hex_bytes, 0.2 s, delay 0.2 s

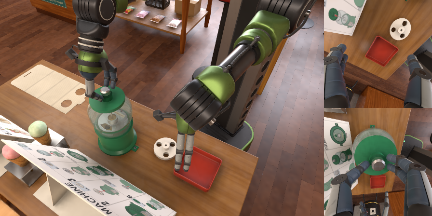R -170 460 482, 5 99 12, 39 -13 91, 36, tips 0 -27 146, 12 26 147, -12 26 147. L 59 537 348, -5 100 -4, 8 4 100, 126, tips 0 75 145, 12 -74 147, -12 -74 147. Base. Camera 1502, 0 75 67, 100 0 0

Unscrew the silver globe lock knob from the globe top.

7ED7FA7F07A38017E5D6B8008907FF80076F7F980076F7F9800800800800800800000800800800800800800800800800800800800
